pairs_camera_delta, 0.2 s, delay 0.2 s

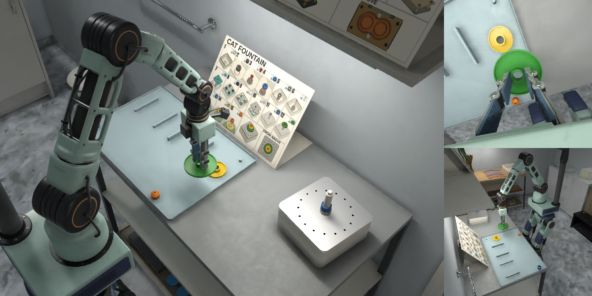R -67 35 1454, 0 69 72, 57 59 -57, 29. Base. Camera 1205, -1 -69 -72

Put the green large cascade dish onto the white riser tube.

position x=+90 y=+8 z=-49 rotation rx=-0.2 ry=+0.1 rz=-0.1 grip=-10 | base forward=+0 left=+0 turn_left=+0.0
